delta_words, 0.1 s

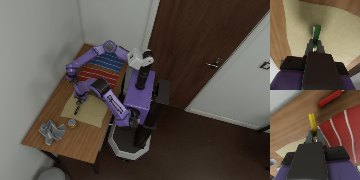R -385 1175 842, -15 98 9, 49 -1 87, 17. L -281 1198 671, -10 99 1, 97 10 -21, 17. Base. Camera 1365, 11 82 56, 99 -14 0

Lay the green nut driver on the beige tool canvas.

R right 6 up 1 away 2 cw 7 close 6 L right 7 down 15 away 2 tipaway 0 close 6 B500500500
